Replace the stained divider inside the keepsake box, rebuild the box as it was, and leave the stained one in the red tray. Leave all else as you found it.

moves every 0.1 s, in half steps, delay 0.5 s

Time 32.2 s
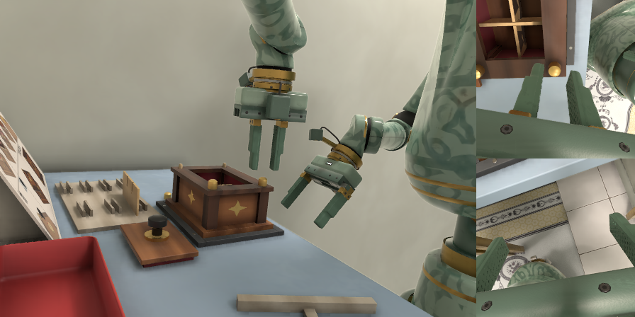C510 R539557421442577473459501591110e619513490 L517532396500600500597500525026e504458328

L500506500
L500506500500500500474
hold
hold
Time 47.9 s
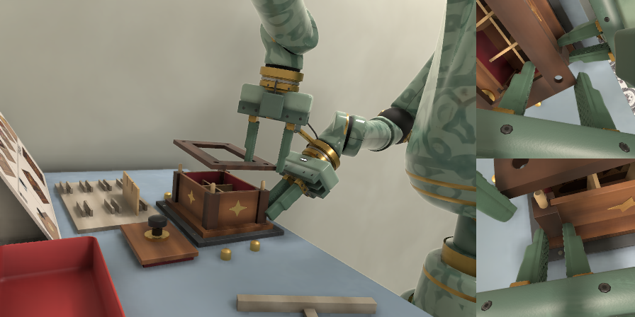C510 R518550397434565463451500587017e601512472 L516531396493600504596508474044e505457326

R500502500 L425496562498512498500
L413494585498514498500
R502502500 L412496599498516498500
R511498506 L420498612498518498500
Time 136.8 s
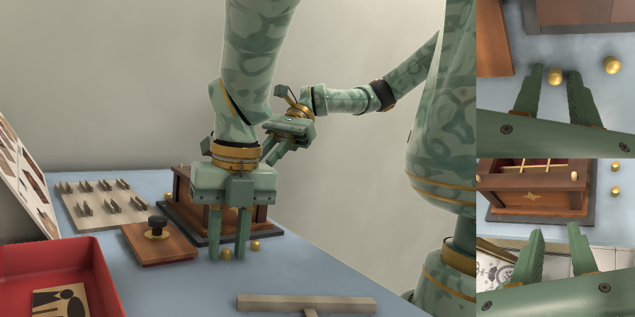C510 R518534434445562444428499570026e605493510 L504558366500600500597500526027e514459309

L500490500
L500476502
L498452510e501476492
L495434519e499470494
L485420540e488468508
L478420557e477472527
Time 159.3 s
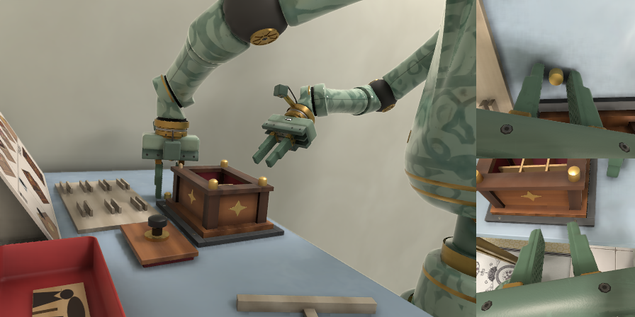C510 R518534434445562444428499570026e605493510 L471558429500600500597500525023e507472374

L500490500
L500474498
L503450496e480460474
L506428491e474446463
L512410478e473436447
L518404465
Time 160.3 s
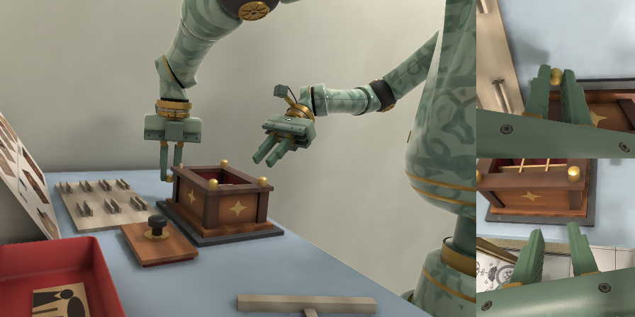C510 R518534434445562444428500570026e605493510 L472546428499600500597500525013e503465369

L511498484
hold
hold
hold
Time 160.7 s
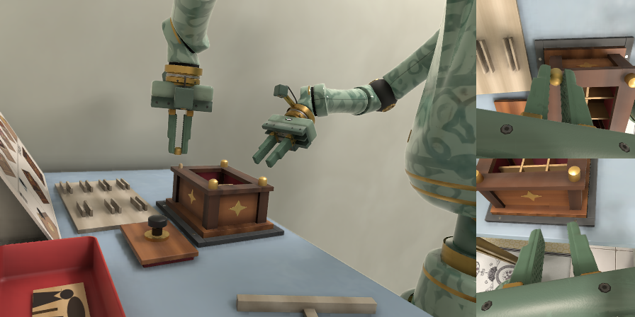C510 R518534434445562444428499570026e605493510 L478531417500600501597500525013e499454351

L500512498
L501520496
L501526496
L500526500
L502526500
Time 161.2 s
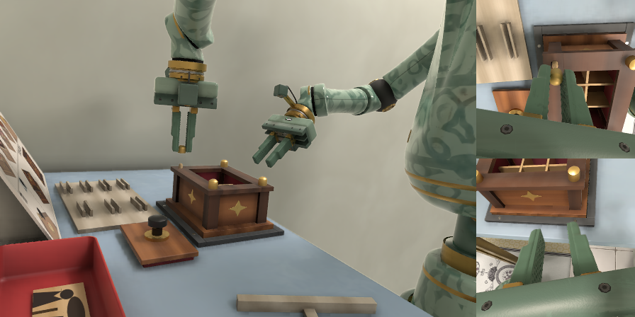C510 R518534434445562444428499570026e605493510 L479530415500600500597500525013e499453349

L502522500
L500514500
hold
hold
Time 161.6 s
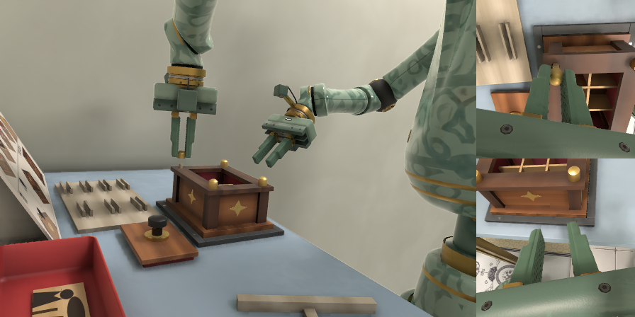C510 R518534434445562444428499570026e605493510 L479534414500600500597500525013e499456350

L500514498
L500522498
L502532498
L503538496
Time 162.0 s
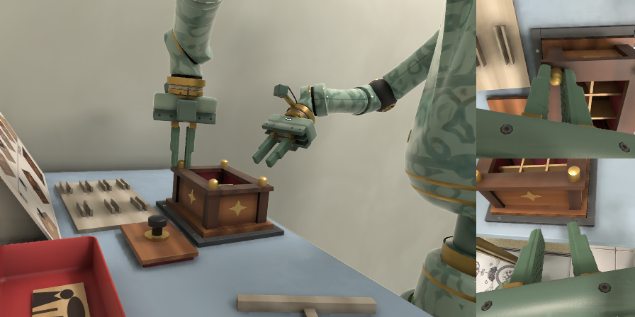C510 R518534434445562444428499570026e605493510 L479537415500600500597500525013e500457350

L501536496
hold
L501524496
L503516496
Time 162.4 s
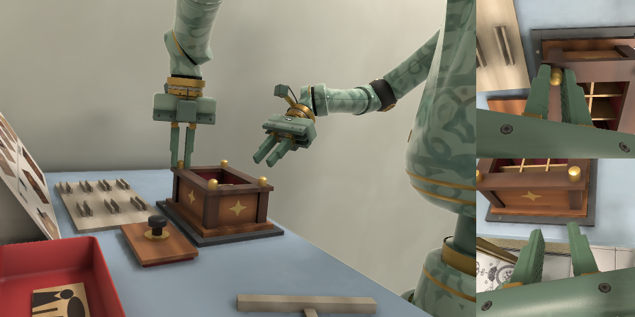C510 R518534434445562444428499570026e605493509 L479538415500600500597500525013e500458351

L501508496
L501500496
hold
L502500498
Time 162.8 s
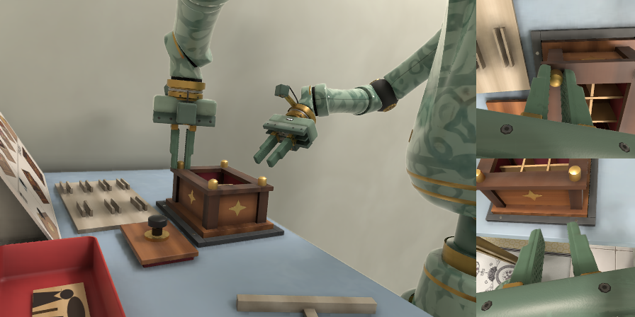C510 R518534434445561444428499570026e605493509 L479538415500600501597500525013e500458351

hold
hold
hold
hold
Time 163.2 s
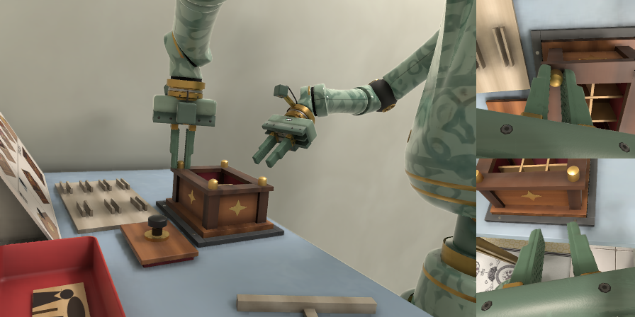C510 R518534434445562444428500570026e605493510 L479538415500600500597500525013e500458350

hold
L500500498
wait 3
L502500498500500500513
hold
hold
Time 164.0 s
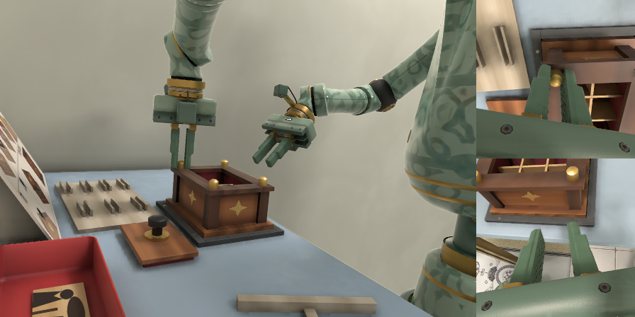C510 R518534434445562444428499570026e605493510 L479538414500600500597500525013e500458350

L500502500
hold
hold
hold
L502490500
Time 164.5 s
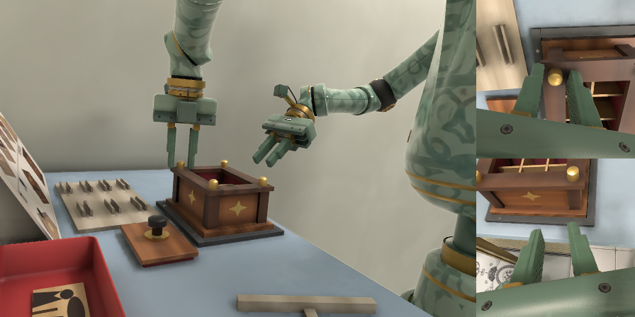C510 R518534434445562444428499570026e605493510 L479538414500600501597500525026e500457350

L502476500
L501450496500502500500
L501436484498506500518
L500450449500518500500
L499482413500530500500e510482417
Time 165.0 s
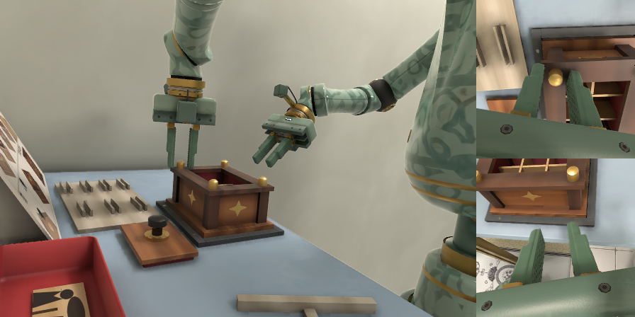C510 R518534434445562444428499570026e605493510 L479537414500600500597500525026e500457350

L496514390500536500500e518494406
L497534386498538500500e526508407
L501544387498540500500
L500544391500538500500
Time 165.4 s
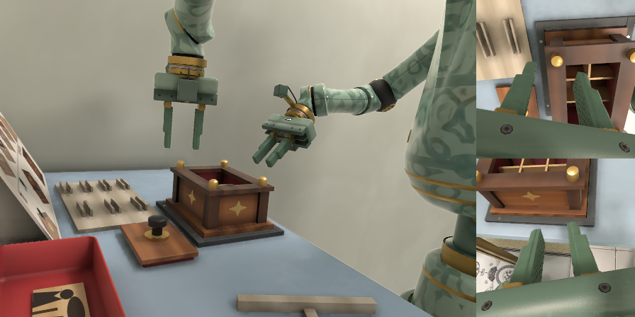C510 R518534434445561444428500570026e605493510 L479526410500600500598500520044e499451343

L498546404500532500500
L498546427500526500500
L499540457498516500500
L499532482
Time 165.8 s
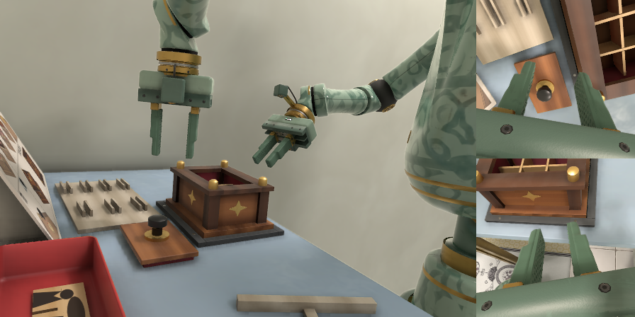C510 R518534434445562444428500570026e605493510 L478531387500600500600500492044e504452324

L501518496
hold
L502502500
hold
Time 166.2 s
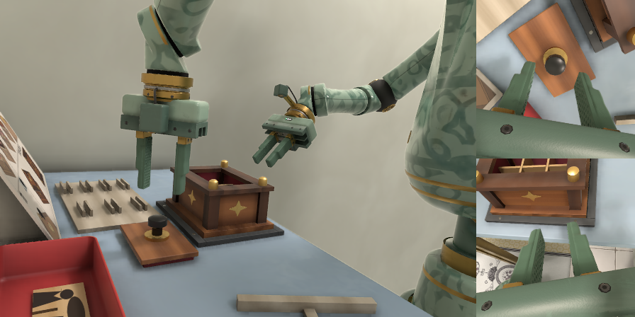C510 R518534434445562444428499570026e605493510 L478540371500600500597500474044e510455314

hold
hold
L500502502
hold
hold
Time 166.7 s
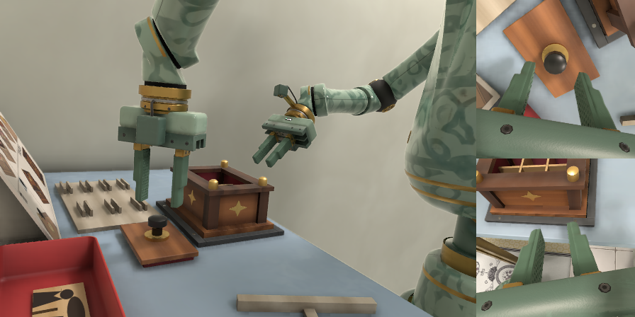C510 R518534434445562444428499570026e605493510 L478542371500600500596500474044e510456314

hold
L500514500
L500528500
L500538500
L500538502502502500500
L500536500
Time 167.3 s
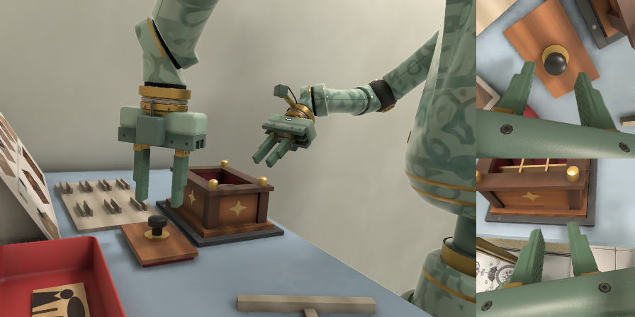C510 R518534434445562444428499570026e605493510 L478542371500600500596500474044e510456314

L500528500
L500518500
hold
hold
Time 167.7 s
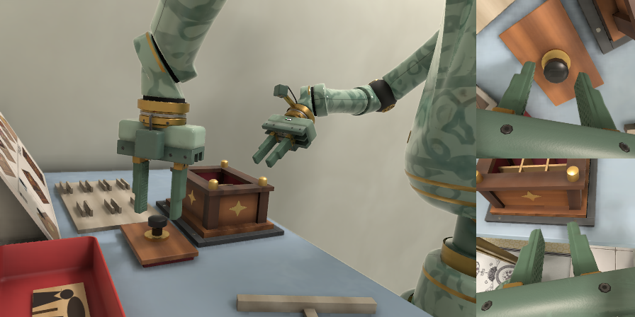C510 R518534434445562444428499570026e605493510 L478548371500600500596500473044e509459316

L502502498500500500478
hold
hold
L500502500
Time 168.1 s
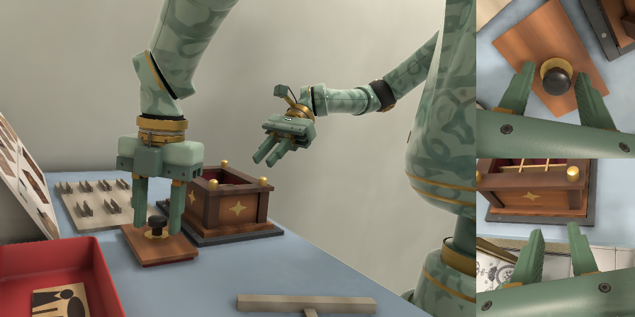C510 R518534434445562444428499570026e605493510 L478552371500600501596500473044e509461317

hold
L500502500500500500494
hold
hold
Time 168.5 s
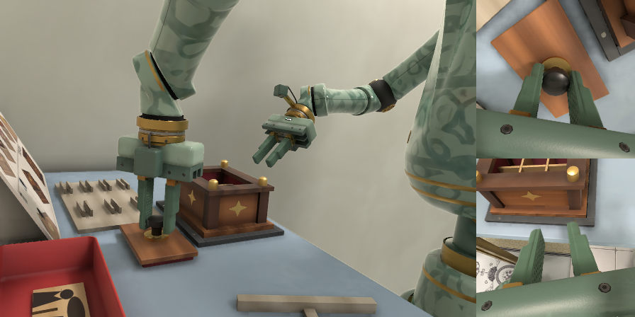C510 R518534434445562444428499570026e605493510 L478552371500600501596500473026e509461317

L500488500
L500470500
L501442504
L503418509e500460486
L502398525
L503396545
L509424579
L521458605
L546484609
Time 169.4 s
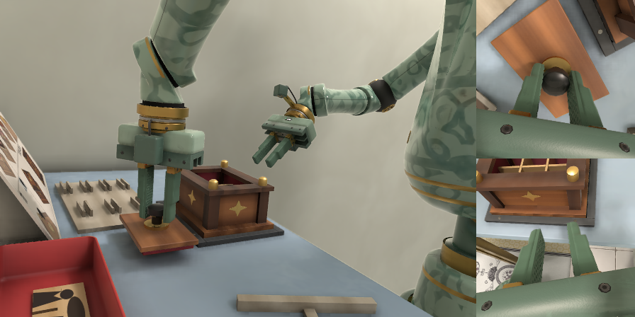C510 R518534434445562444428499570026e605493510 L478544372500600501596500473026e510456314

L573494596502500500500
L585504573
L578512552e489502539
L550522529e494504525
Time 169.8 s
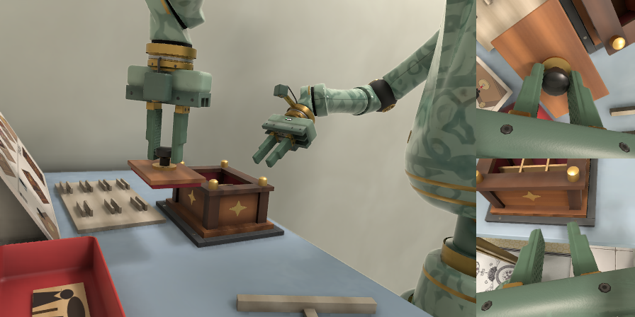C510 R518534434445562444428499570026e605493510 L479526384500600501596500473026e505451322

L522526512e498508512
L506520501e500508502
Le500502500
L500502500
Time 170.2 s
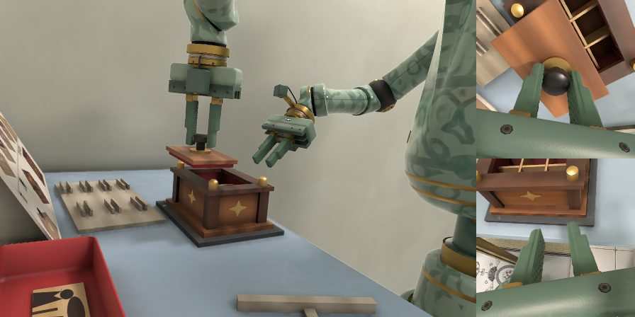C510 R518534434445562444428499570026e605493510 L493525402500600501596501473026e501451333

hold
hold
hold
L500506500
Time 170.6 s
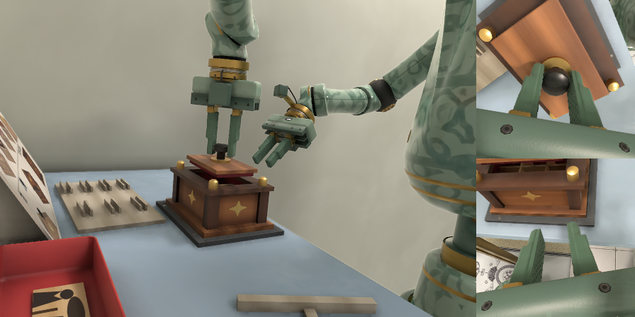C510 R518534434445562444428500570026e605493510 L498529405500600501596500473026e501453335

L502512502500498500500
L502518502
L500520500
L500518500
L500516500
L500510500
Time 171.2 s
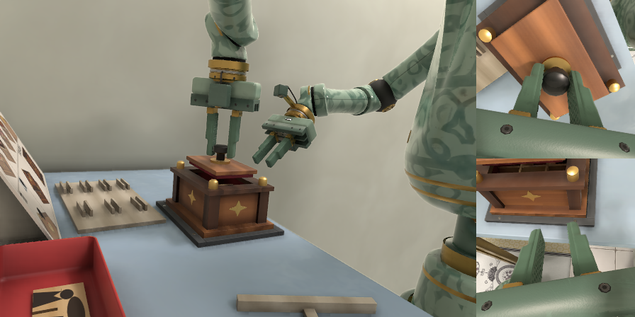C510 R518534434445562444428499570026e605493510 L498529405500600501596500473026e501453335

hold
hold
L502506498500500500513
hold
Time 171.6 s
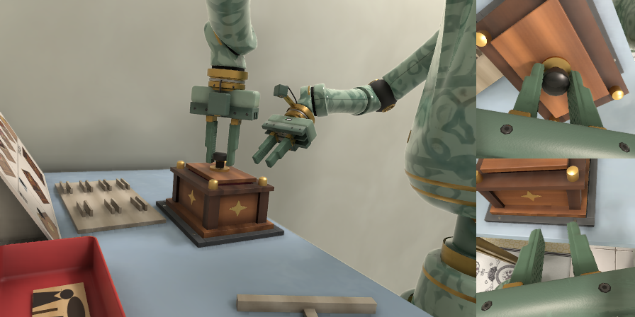C510 R518534434445562444428499570026e605493510 L498533405500600501597500474026e501455336

hold
L500500500
hold
hold
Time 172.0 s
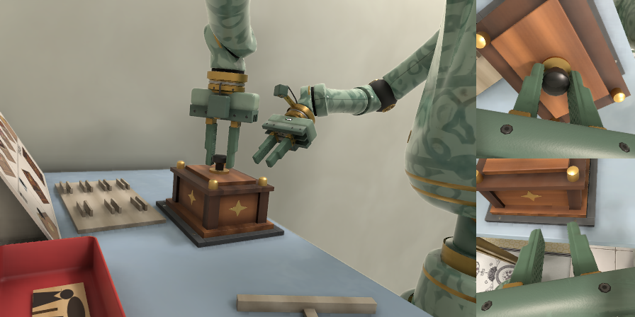C510 R518534434445562444428499570026e605493510 L498534405500600501596500474026e501455336

hold
R500502500500500500524 L500492500500498500521
L502478500
L502454500
L500436498
L500426498
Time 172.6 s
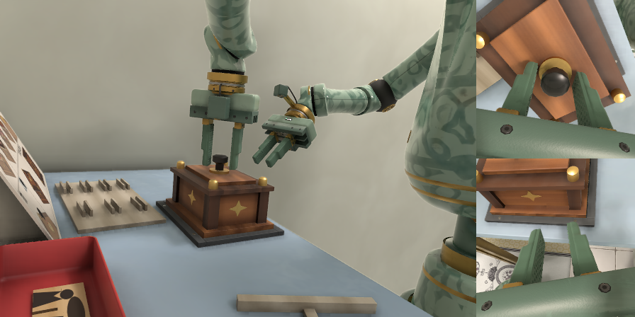C510 R518534434445562444428499570026e605493510 L498534405500600501596500474039e501456336

L502430498500502500500
L502446500
L502466500500500500500
L500486500
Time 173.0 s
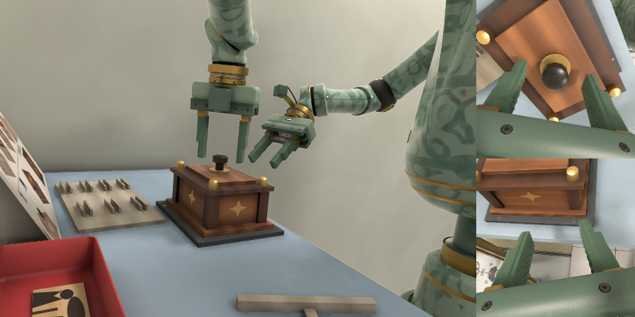C510 R518534434445562444428500570050e605493510 L498529405500600501597500475060e501453335

hold
hold
hold
hold
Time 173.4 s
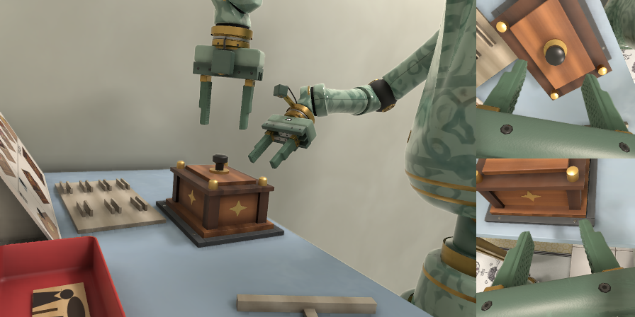C510 R518534434445562444428500570050e605493510 L498514405500600502597501474060e501445333

hold
hold
hold
hold
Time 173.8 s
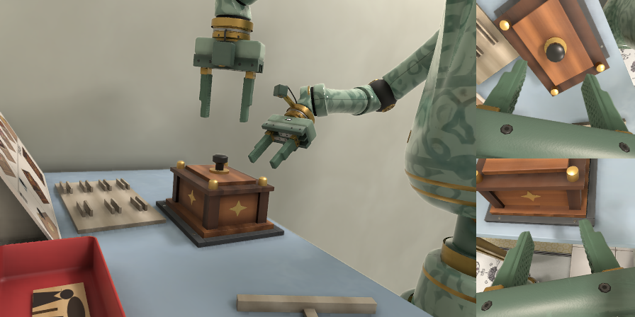C510 R518534434445562444428500570050e605493510 L498513405500600502597500474060e501445333

hold
hold
hold
hold
